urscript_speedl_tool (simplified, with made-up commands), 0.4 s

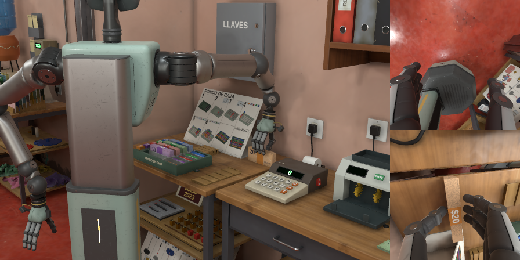R 310 652 2034, -13 99 -11, -75 -17 -64, 31, tips 0 -25 145, 23 24 146, 0 23 146, -23 24 146. L -637 945 1767, 0 100 0, 39 0 92, 126, tips 0 76 145, 23 -74 147, 0 -74 147, -23 -74 147. Base. Camera 1518, 0 26 96, 100 0 0

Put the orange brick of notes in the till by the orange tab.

right: speedl(in_tool([-0.006, 0.004, 0.000, 0.00, 0.00, 0.00]), a=5)
right: rq_move(213)
right: set_thumb([0.000, 0.004, 0.000])
right: set_index([0.000, -0.017, 0.000])
right: set_middle([0.000, -0.016, 0.000])
right: set_ring([0.000, -0.018, 0.000])
left: speedl(in_tool([0.000, 0.000, 0.000, 0.00, 0.00, 0.00]), a=5)
left: rq_move(0)
left: set_thumb([0.000, 0.000, 0.000])
left: set_index([0.000, 0.000, 0.000])
left: set_middle([0.000, 0.000, 0.000])
left: set_ring([0.000, 0.000, 0.000])
set_base([0.000, 0.000, 0.000])
